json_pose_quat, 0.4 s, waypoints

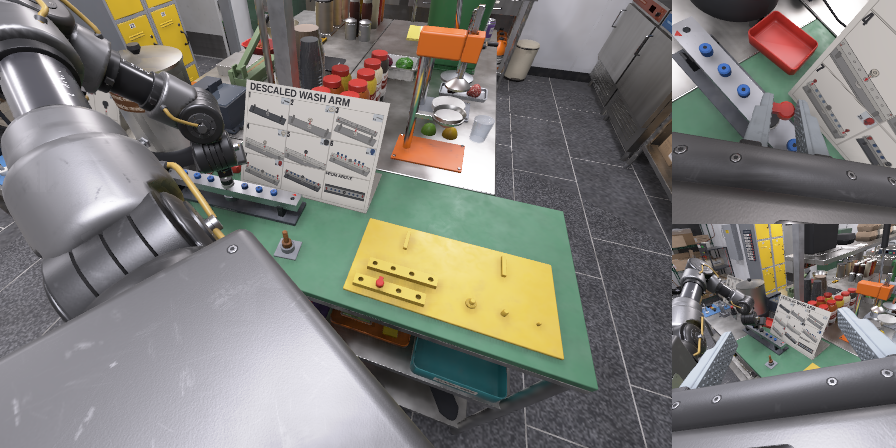R 325 11 581, 20 97 -10, 97 -19 15, 110. L 290 744 145, 26 71 -65, 94 -33 1, 24. Base. Head 50 49. Camera 101 60 632, 42 50 -75, 76 -64 0
{"right": {"position": [0.325, 0.011, 0.581], "rotation": [0.383, -0.540, -0.510, -0.549], "gripper": 0.110}, "left": {"position": [0.290, 0.744, 0.145], "rotation": [0.238, -0.742, -0.525, -0.342], "gripper": 0.024}, "base": [0.000, 0.000, 0.000], "head": [0.870, 0.852]}

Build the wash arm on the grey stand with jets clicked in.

{"left": {"position": [0.234, 0.823, 0.144], "rotation": [0.316, -0.594, -0.687, -0.276], "gripper": 0.000}}
